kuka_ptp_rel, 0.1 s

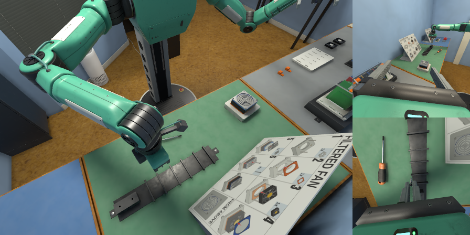R joints 87 48 -83 76 -94 94 -66, 693 -382 139, 0 -1 -100, 100 6 0, 8. L joints 23 46 29 99 -70 90 -54, 542 465 324, 52 -83 -18, -85 -48 -23, 110. Torso joints 616. Base. Camera 884 -405 630, -49 27 -83, 53 85 -4

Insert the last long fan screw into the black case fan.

R: PTP_REL {A1 -0.22, A2 -1.09, A3 0.18, A4 1.76, A5 0.32, A6 -0.04, A7 -4.42}
R: GRIP(0.0)
